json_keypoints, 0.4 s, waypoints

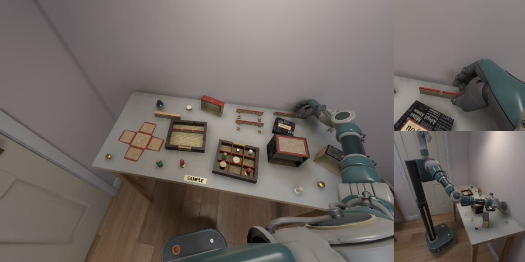R 544 -593 44, 42 33 -84, 83 -51 21, 16, tips 15 31 125, 24 62 126, 6 62 126, -10 40 66, -22 39 59. Base. Camera 122 -21 666, 55 -11 -83, -20 -98 0
{"arm": {"points": [493.9, -633.1, 144.7, 529.4, -583.8, 39.7, 559.5, -602.4, 47.4], "thumb": [14.7, 31.0, 124.9], "index": [23.8, 62.2, 125.6], "middle": [6.4, 62.2, 125.6], "ring": [-9.7, 40.0, 65.6], "little": [-21.5, 38.7, 59.3]}, "base": [0.0, 0.0, 0.000]}

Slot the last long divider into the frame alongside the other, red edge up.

{"arm": {"points": [499.3, -624.8, 124.3, 535.7, -575.6, 19.5, 565.8, -594.5, 27.4], "thumb": [14.6, 31.1, 124.9], "index": [23.8, 62.1, 125.6], "middle": [6.4, 62.2, 126.0], "ring": [-9.8, 40.1, 65.3], "little": [-21.2, 38.9, 58.8]}}
